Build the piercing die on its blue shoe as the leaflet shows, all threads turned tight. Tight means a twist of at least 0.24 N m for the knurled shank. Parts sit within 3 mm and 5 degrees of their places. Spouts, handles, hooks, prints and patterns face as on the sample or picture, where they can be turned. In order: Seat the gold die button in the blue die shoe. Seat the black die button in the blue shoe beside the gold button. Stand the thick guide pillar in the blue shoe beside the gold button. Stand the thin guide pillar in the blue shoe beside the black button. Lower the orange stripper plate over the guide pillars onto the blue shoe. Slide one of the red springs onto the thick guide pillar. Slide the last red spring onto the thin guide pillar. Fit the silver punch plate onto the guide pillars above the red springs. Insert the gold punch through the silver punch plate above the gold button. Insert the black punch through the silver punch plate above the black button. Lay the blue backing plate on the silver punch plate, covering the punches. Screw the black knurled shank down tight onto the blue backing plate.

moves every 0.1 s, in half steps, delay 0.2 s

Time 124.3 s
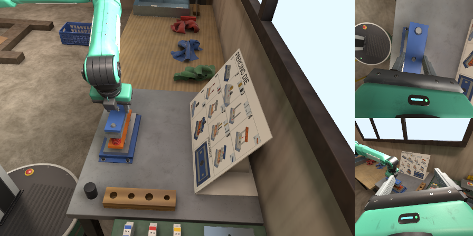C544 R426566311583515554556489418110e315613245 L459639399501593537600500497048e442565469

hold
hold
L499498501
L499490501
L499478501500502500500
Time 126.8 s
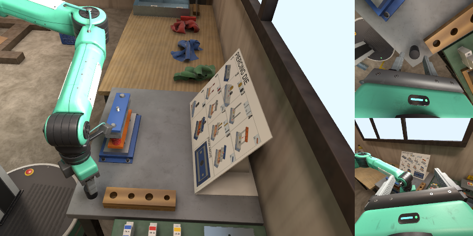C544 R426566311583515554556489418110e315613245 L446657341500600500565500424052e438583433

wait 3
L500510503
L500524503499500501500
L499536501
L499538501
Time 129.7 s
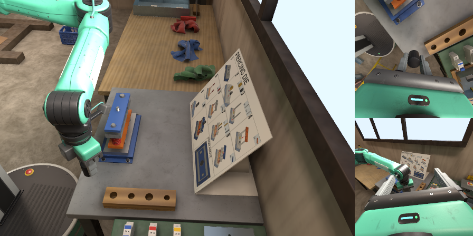C544 R426566311583515554556489418110e315613245 L447645346500600499574499432032e440578439

L513428579501476501500
L516440588500476500500e502464585
L519452596500478500500e497470592
L519468602501478501500e493482593
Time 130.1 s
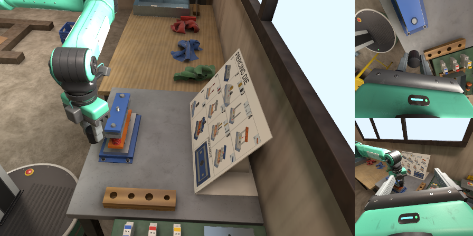C544 R426566311583515554556489418110e315613245 L451627363500600500586500448032e443568454

L519482602501480501500
L516502591500484500500
L513518574500486500500
L507524544
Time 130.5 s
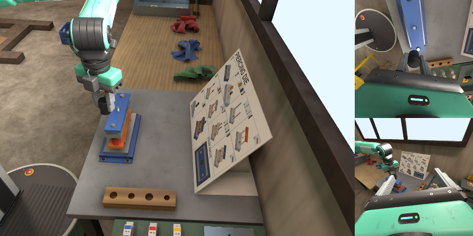C544 R426566311583515554556489418110e315613245 L455621382500600500592500461032e441563475

L503524520
L498514507
hold
hold
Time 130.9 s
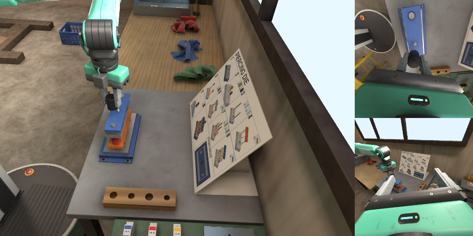C544 R426566311583515554556489418110e315613245 L457627392500600500594500466032e439566484

hold
hold
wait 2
L503500514
L507502527
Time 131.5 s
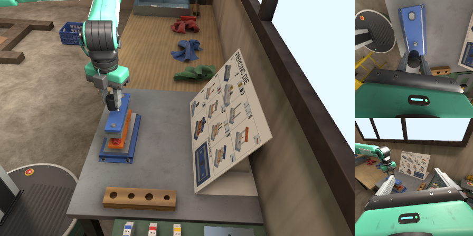C544 R426566311583515554556489418110e315613245 L457627392500600500594500466032e439567484

L507508530
L504514527
L503518517
L500516508
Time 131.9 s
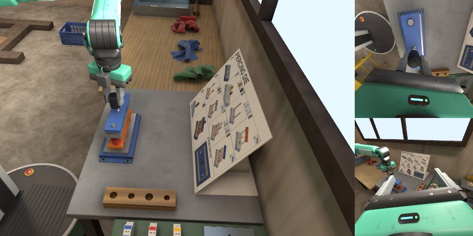C544 R426566311583515554556489418110e315613245 L458628396500600500594500466032e438567488

L497514503
L499510501
L499504501
hold
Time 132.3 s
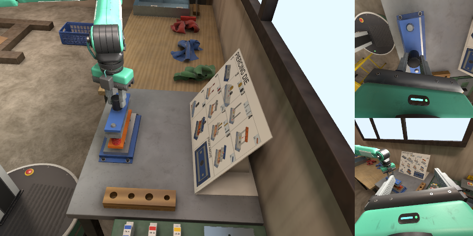C544 R426566311583515554556489418110e315613245 L459632398500600500594500466032e438570489

hold
L499500501499542499504
L499500501499586499500
L497500503499602499500e500498500
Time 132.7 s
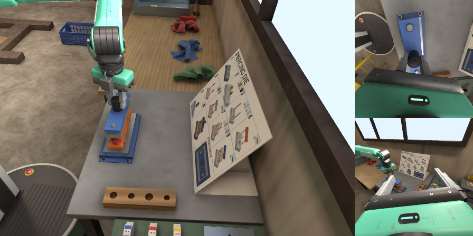C544 R426566311583515554556489418110e315613245 L459633398500600500594500466032e438570489

L497500503499604499500
L497500503499604499500
L497500503499604499500
L497500503499604499500e501494499
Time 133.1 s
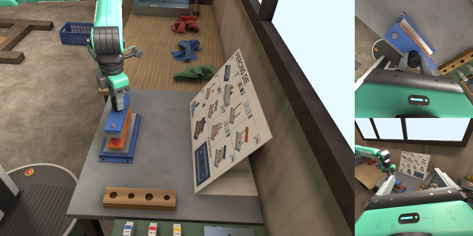C544 R426566311583515554556489418110e315613245 L459633398500600500550500413032e438569489

L497500503500604500500
L497500503500604500500
L497500503499604499500
L497500503500604500500
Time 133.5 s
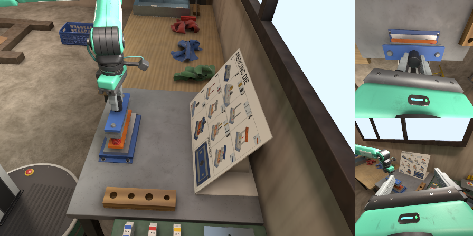C544 R426566311583515554556489418110e315613245 L459633398500600500474500404032e438568489

L497500503500604500500
L497500503500604500500
L499500504500604500500e501498501
L499500504500604500500
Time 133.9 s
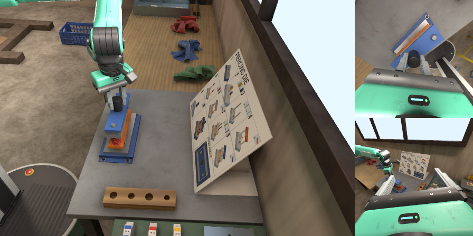C544 R426566311583515554556489418110e315613245 L459633398500600500413500450032e438569489

L499500504500604500500
L499500504500604500500
L499500504500604500500e499496499
L499500504500604500500
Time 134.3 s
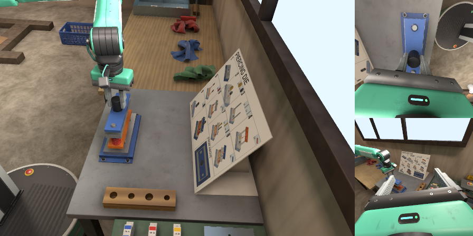C544 R426566311583515554556489418110e315613245 L459633398500600500404500527032e438569489

L499500504500604500500
L500500503500604500500
L500500503500604500500
L500500503500604500500
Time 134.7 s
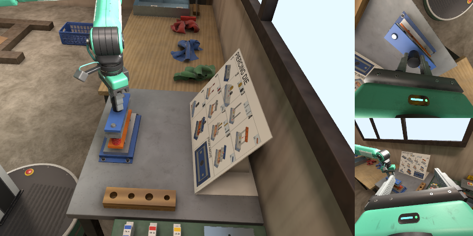C544 R426566311583515554556489418110e315613245 L459633398500600500451500587032e438568489

L500500503500604500500e499494499
L499500501500604500500
L499500501500604500500
L499500501499604499500
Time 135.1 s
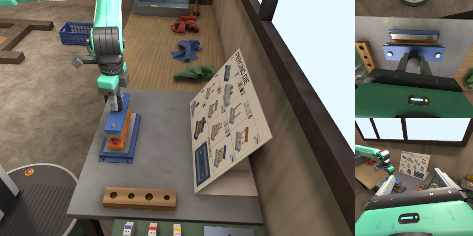C544 R426566311583515554556489418110e315613245 L459633398500600500527501596032e438568489

L499500501499596499500
L500500500500560500500
hold
L499500501499504499500
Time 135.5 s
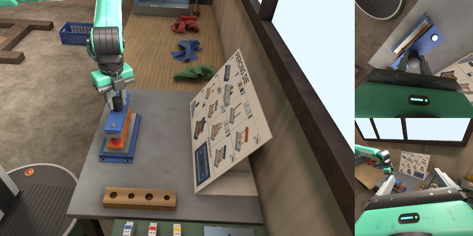C544 R426566311583515554556489418110e315613245 L459633398500600500581500558032e438568489

hold
hold
L499498501500500500500
hold
